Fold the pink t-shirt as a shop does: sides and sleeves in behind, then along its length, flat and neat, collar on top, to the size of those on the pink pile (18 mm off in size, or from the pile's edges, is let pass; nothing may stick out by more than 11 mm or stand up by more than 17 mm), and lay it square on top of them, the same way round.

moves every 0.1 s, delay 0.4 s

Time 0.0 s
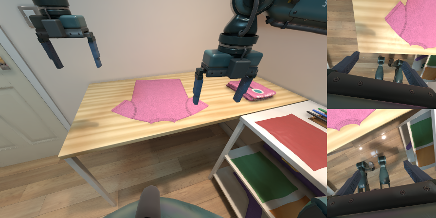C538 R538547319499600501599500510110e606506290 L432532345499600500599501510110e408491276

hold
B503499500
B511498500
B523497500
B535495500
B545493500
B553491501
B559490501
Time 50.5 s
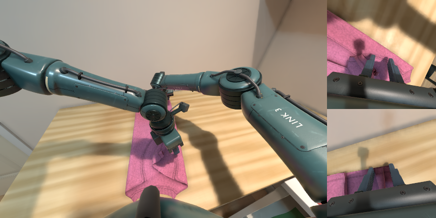C538 R501599398509581558598482509039e549536316 L510594313526596512542500409033e426516300

R500502500500500503500 L500508500498497504500e511499502
R500502500499500504500 L501512500497496505500e514501503
R499501500499500505500 L500513500497496506500e515503503
R498501500500500505500 L499510500497497506500e513503503
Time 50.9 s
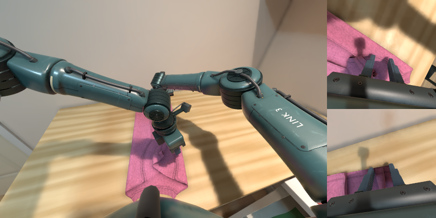C538 R501599398509581558598483509039e549536316 L511594313524596512543500410033e427516300

R498501500500500504500 L498506500497498505500
R497501500500500503500 L494503499498498503500
R495501500499500502500 L489501499
R493500499500500502500 L484500499
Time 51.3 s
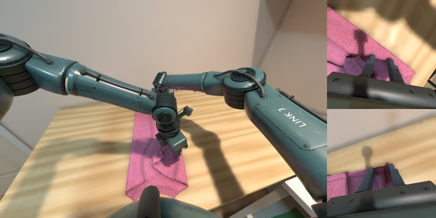C538 R501599398504582558599489509039e551536316 L511599313516598509548500412033e433517301

R491500499500500502500 L480500499
R491500499 L478500499
R490500499500500501500 L477500499
R491500499500500502500 L477500499e480496493
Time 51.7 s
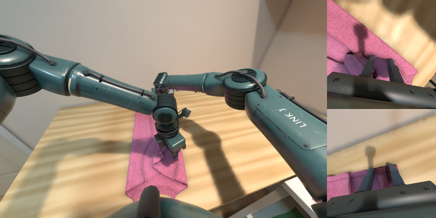C538 R499600398500582557599493509039e552537317 L508600313512599507550500413033e433517301

R491500499 L478500499
R492500499500500501500 L480500499
R491500499500500501497 L480500499
R491500500500500501497 L480500499
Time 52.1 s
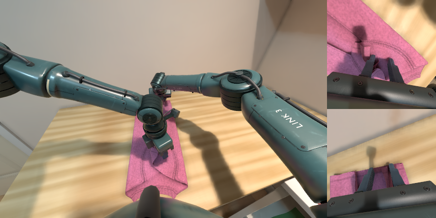C538 R495600398499582557599495509039e550537316 L498600312512599507550500413033e424517299

R491500500500500501500 L479500499
R491500499500500501500 L480500499
R492500499 L481500500
R493499500500500501500 L482500500e485498491
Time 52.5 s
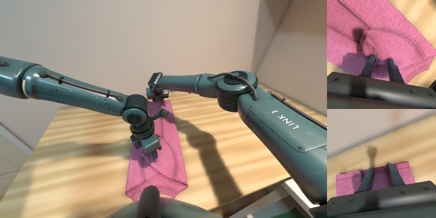C538 R492600398497582557600497509036e547538316 L489600311512599507550500413033e416516296

R495499500500500501497 L483500500e487497491
R496499499 L487499500501499500500
R498498499500500501500 L489498501501498499500
R500494499 L491493503501497499500
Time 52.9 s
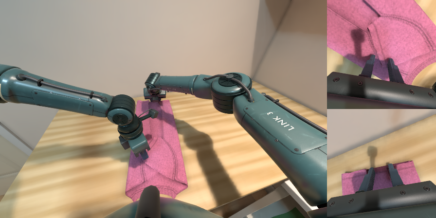C538 R488600397496582557600498509036e544539316 L481600311512599506550500413033e408517292

R501491499 L492489504500495499500
R500489499 L495487504500495499500
R500489499 L496487505501496499500
R500490498 L497488505501497499500
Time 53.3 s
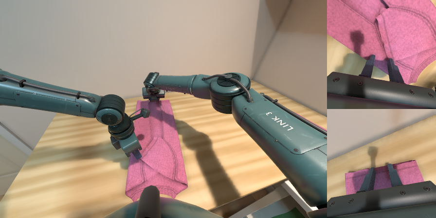C538 R487599397495582557600500509033e543539315 L475599311513599508551500414033e403516289

R501491499 L498490503500497499500
L499495501
R500499500
hold
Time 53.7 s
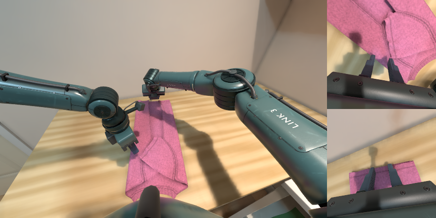C538 R487594396495582557600500509033e544536316 L473594313514599510557500418033e399514285

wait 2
R504500500500498500500 L497498508501498500500
R507500500500497500500 L494496516502496499500
R511499501500496500500 L492494524503494497500e494500495
R512499501500495500500 L491493529504492496500e496500496
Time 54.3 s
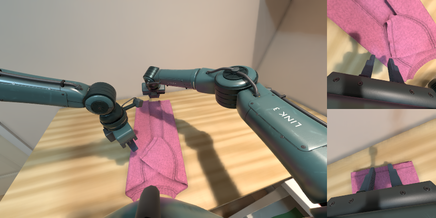C538 R487592396495582557600500509033e545535316 L472592314514598510558499419033e398513284

R514499502499495500500 L490493534504491496500
R514499502499494500500 L490493538505490496500
R513500501500494500500 L491494540505490496500
R513500500500494500500 L492495540505490496500
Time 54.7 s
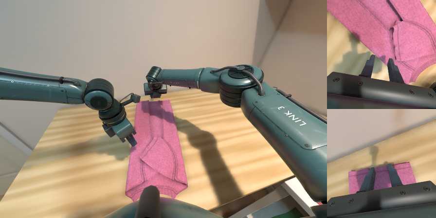C538 R489592396493582557599500513033e549534316 L470590320516598513563500422033e397514283

R512500501500493500500 L493497540505489496500e505504506
R511500501500493500500 L494499540505489496500e507502507
R509501501500495500500 L496500541505490496500e510505510
R508501501500496500500 L498501541506490496500e512505511
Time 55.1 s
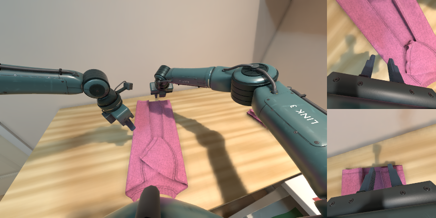C538 R495592397488582556598500521033e557533317 L466588335519596522573501432033e395515283

R507501500499496500500 L499502542506490497500
R507501500499496500500 L500503542506490497500
R506502501500496500500 L501505542506490497500
R505503501500496500500 L502506542507490497500
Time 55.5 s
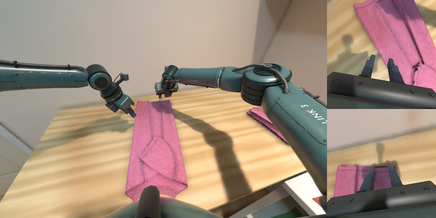C538 R500592397483582555595500530033e563533317 L463587353521593532583501444033e398518286

R506503500500496500500 L503507541507491498500e522511515
R506504500500497500500 L503508538506491498500e523511514
R504504500500497500500 L502510534505491498500e522511512
R503505500500497500500 L502511529504493498500
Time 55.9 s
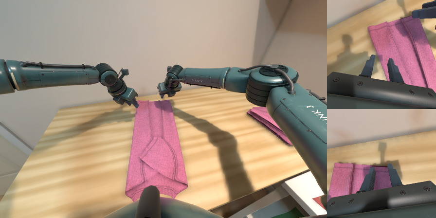C538 R503592398480582553593500536033e567534316 L463588371519589542590501457033e405521292

R502505501500498500500 L502512522503495499500
R502506501500499500500 L501511515502497499500
R500503500500499500500 L500507508
R500501500 L500502503501499500500
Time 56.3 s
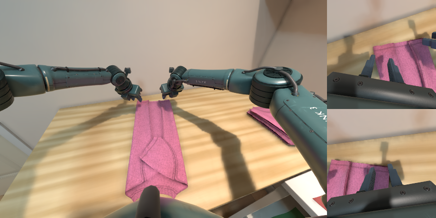C538 R505594398477582552591500541033e569535316 L464591387516584552595501470033e414526298

R500500500
hold
R500501500
R500503500 L499503500
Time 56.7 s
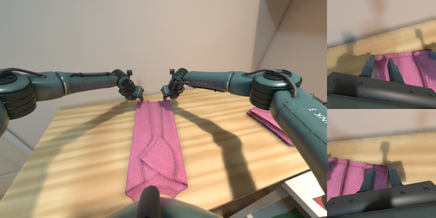C538 R506596398476582552590500543033e570537316 L464596394514582555597500474033e420532301

R501505500 L499506500
R501507500 L498508499
R501508500 L499508499
R501507500 L499508499
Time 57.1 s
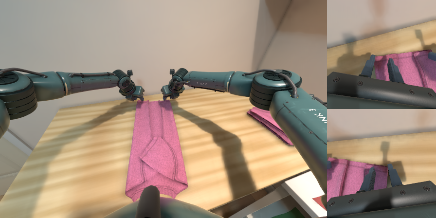C538 R506596398475582552590500543033e570537316 L464596394514582556597501475033e420531301

R501506500 L499507500
R501504500
hold
hold
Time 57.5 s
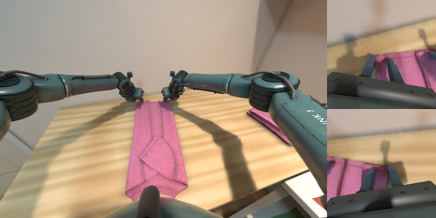C538 R506599398475582552590500543033e570538316 L464598394514582556597501475033e420533301

L500500500
R500501500 L500501500
R500503500 L500503500
R500504500 L500504500
R500504500 L500504500
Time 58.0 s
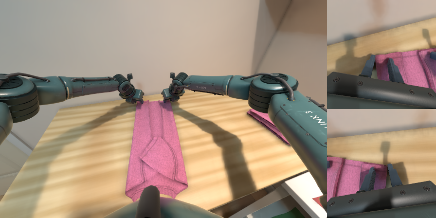C538 R506600398475582552590500543033e570539316 L463600394514582556597501475033e420534301

R500503500 L500503500
R500504500 L500504500
L500504500
L500505500
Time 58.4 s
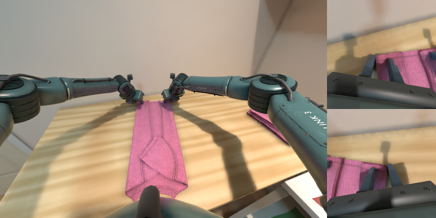C538 R506601398475582552590500543033e570539316 L463601394514582556597501475033e420534302

hold
L500505500
hold
hold
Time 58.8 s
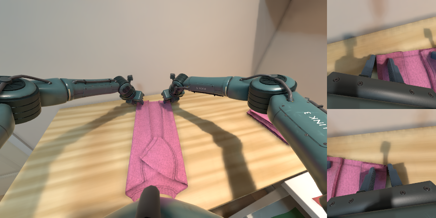C538 R506601398475582552590500543033e570540316 L463602394514582556597501475033e420535302

R500505500499500500495 L500505500499501500494
R499505499 L501505499
R499504499500500499492 L502505499500500500489
R499504499500500499500 L503505499
R499505500500500499494 L503505499499500501484
R499505499 L503505499
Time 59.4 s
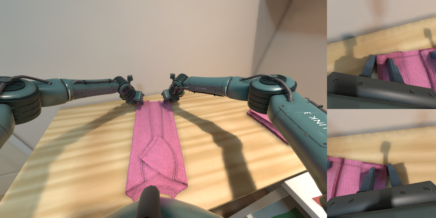C538 R506602398475582552590501543029e570540316 L463602394515582556597500474033e420536302

R499505499499500499495 L501505500499500501490
hold
R499505500499500500496 L500505499499500500496
R498505499 L501505499
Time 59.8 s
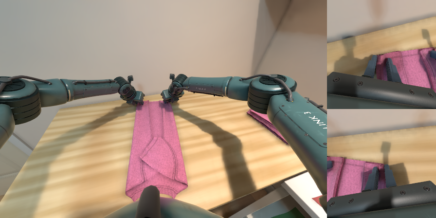C538 R505601398475581552590500543015e569540317 L465602394515581556597500474021e420535302

R498505499
R498505499 L501505499499500501500
L502506499
hold
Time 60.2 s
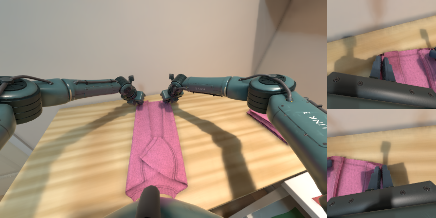C538 R505601398475582552590501543006e569540317 L465602394515581556597500474006e420535302

L501505499
hold
hold
hold
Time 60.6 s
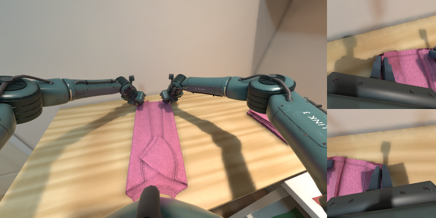C538 R504601397475582552590501543006e569540317 L466602394515581556597500474006e420535302

R499500496499500499500 L500501496
R500496493 L500497493
R502490490500500499495 L500491490499500500500
R503484488 L500485487499500500495
R502481485 L500481484
R503481483 L500481483500500500500
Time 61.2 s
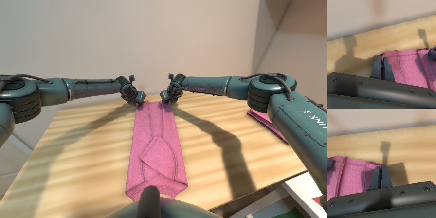C538 R504601396475582552590500543005e569539316 L466602392515582556597500474006e420535302

R503481482 L500481482
R503481481 L501481481e489481491
R503481481 L500481481501500500500e489480490
R503482481500500501500 L501481480
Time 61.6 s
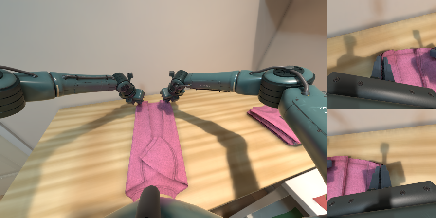C538 R505594390476582552590499543003e574534315 L466595387515582555597500475004e416529299

R502482481 L501481480
R501481482501500501500 L501481481
R501481481 L502481481500500500500
R501481481 L502481481501500499500
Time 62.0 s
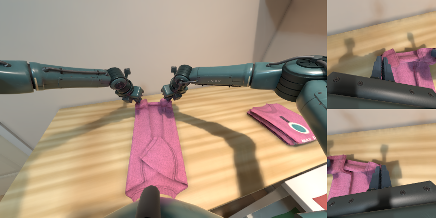C538 R507586382476582552590499543003e580528313 L466587378515581556597500475004e411521295

R502481481501500500500 L502481482
R502481481 L501481482501500500500e492486488
R502481482 L502481481501500500500e494485488
R501482482500500501500 L501482481
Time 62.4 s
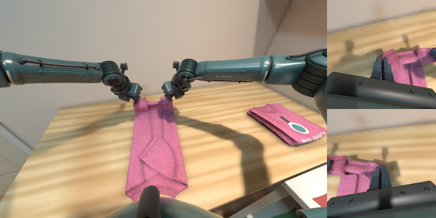C538 R507578374475581553590500543003e586523310 L467579370515581557597500475004e406515291

R501483483501500501500 L501483483
R501485486 L501485485500500500500
R501488488 L501488488501500500500
R501491491 L501492491
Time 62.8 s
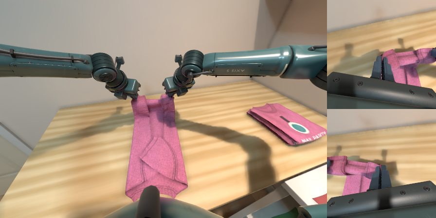C538 R508570366475580554590500543003e590518307 L468571362515580558597500475004e402510286

R501495495 L501495495
hold
hold
hold
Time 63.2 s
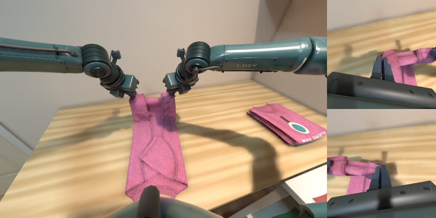C538 R509564360474579555590500543003e593515304 L468565356515579559597500475004e400506282

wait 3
B495500500
B483500500
B467500500
R500498498501500500500 B455500500
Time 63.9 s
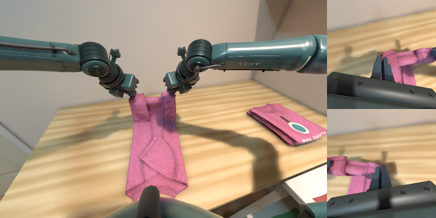C538 R509563359474579555590500543003e594514303 L468564355515579559597500475004e400505281

B451500500
R500500499 B457500499
B469500499
B486500500
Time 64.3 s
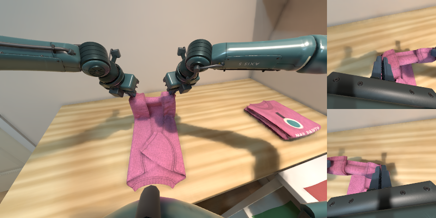C538 R509563359474580555590500543003e593514306 L468564355515579559597500475004e399505283

hold
hold
hold
hold
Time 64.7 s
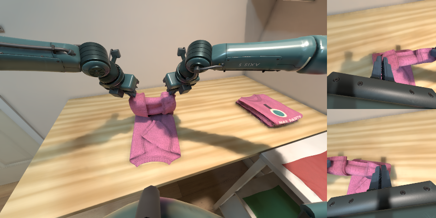C538 R509563359474579555590500543003e594514305 L468564355515579559597500475004e399506283

hold
hold
hold
hold
